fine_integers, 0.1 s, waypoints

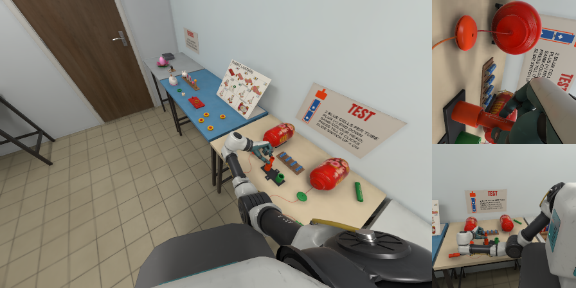R 427 -377 83, -70 -50 -52, 58 -82 1, 6, tips 16 33 124, 15 64 125, 6 45 64, -10 43 56, -22 41 51. Base. Camera 76 -20 690, 64 -14 -76, -21 -98 0
42666,-37743,8325,23811,7446,-13380,578,1598,3348,12440,1528,6382,12531,633,4469,6362,-1025,4322,5625,-2178,4139,5082,0,0,0

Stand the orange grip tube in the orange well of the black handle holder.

42654,-37740,8349,23962,7517,-13209,0,1598,3448,12440,1528,6282,12531,626,4459,6300,-1038,4347,5617,-2119,4089,5131,-15,-21,8
